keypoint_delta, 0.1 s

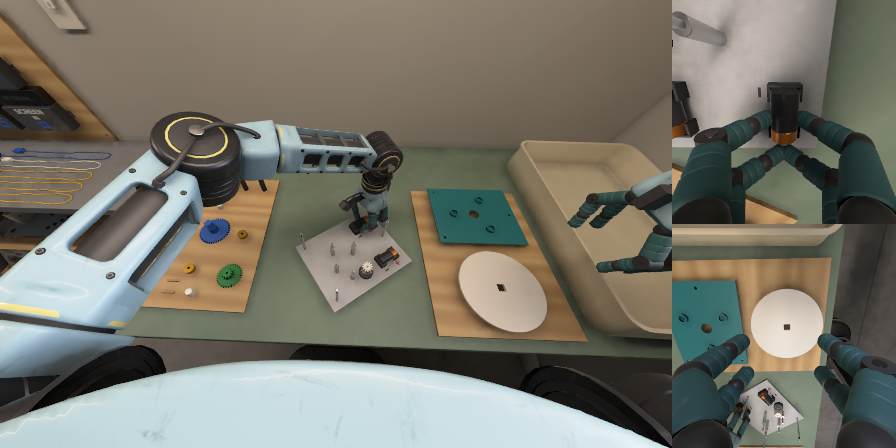R 423 313 170, 0 100 0, -4 0 -100, 64, tips 19 -40 131, 19 40 131, -19 40 131, -19 -40 131. L 85 512 355, -1 100 0, -54 0 84, 18, tips 19 17 129, 19 -17 130, -19 -5 126, -19 5 126. Base. Camera 1351, 0 84 55, 100 0 0

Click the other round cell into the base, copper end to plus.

R500500501500501504500500495t500500499i500500500m500500500r500500500 L500509500508500487492500512t500464477i500549456m500536465r500465466 B500500500
